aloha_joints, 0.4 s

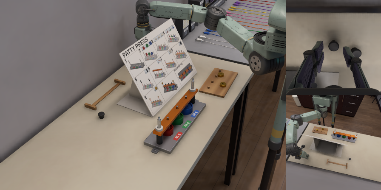R joints 36 101 -85 67 -81 99 -148, 850 -21 916, 0 0 -100, 0 -100 0, 44. Torso joints 609. Base. Camera -11 1366 1756, 44 -70 -56, -86 -51 -4
[0.636, 1.765, -1.480, 1.176, -1.422, 1.725, -2.576, 0.37, 0.609, 0.000, 0.000, 0.000]

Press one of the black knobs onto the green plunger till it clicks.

[0.645, 1.743, -1.493, 1.198, -1.435, 1.703, -2.569, 0.37, 0.609, 0.000, 0.000, 0.000]
